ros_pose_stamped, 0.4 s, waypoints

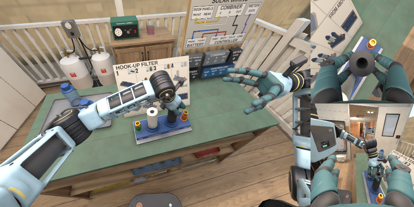R 391 -264 1235, -9 99 -7, 99 9 6, 112, tips 19 -66 131, 19 66 131, -19 66 131, -19 -66 131. L 489 -102 1037, 32 -31 -90, -71 -71 -1, 33, tips 19 24 130, 19 -25 131, -19 -24 130, -19 25 130. Base. Camera 131 -5 1486, 65 -2 -76, -3 -100 0
right_pose: {position: {x: 0.3911, y: -0.2641, z: 1.2347}, orientation: {x: -0.478, y: -0.553, z: -0.475, w: 0.490}}
right_gripper: {position: 0.1117}
right_thumb: {thumb_x: 0.0186, thumb_y: -0.0659, thumb_z: 0.1311}
right_index: {index_x: 0.0186, index_y: 0.0657, index_z: 0.1312}
right_middle: {middle_x: -0.0186, middle_y: 0.0657, middle_z: 0.1312}
right_ring: {ring_x: -0.0186, ring_y: -0.0657, ring_z: 0.1312}
left_pose: {position: {x: 0.4886, y: -0.1018, z: 1.0366}, orientation: {x: 0.899, y: -0.374, z: 0.212, w: 0.082}}
left_gripper: {position: 0.0333}
left_thumb: {thumb_x: 0.0190, thumb_y: 0.0242, thumb_z: 0.1300}
left_index: {index_x: 0.0186, index_y: -0.0254, index_z: 0.1306}
left_middle: {middle_x: -0.0186, middle_y: -0.0243, middle_z: 0.1303}
left_ring: {ring_x: -0.0186, ring_y: 0.0248, ring_z: 0.1303}
base: {forward: 0.0000, left: 0.0000, turn_left: 0.000}

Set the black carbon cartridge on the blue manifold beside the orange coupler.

right_pose: {position: {x: 0.3910, y: -0.2642, z: 1.2347}, orientation: {x: -0.478, y: -0.554, z: -0.475, w: 0.490}}
right_thumb: {thumb_x: 0.0186, thumb_y: -0.0658, thumb_z: 0.1312}
left_pose: {position: {x: 0.4882, y: -0.1017, z: 1.0170}, orientation: {x: 0.899, y: -0.374, z: 0.212, w: 0.081}}
left_gripper: {position: 0.0194}
left_thumb: {thumb_x: 0.0186, thumb_y: 0.0172, thumb_z: 0.1285}
left_index: {index_x: 0.0186, index_y: -0.0108, index_z: 0.1266}
left_middle: {middle_x: -0.0186, middle_y: -0.0119, middle_z: 0.1266}
left_ring: {ring_x: -0.0186, ring_y: 0.0110, ring_z: 0.1264}
base: {forward: -0.0003, left: -0.0001, turn_left: 0.000}
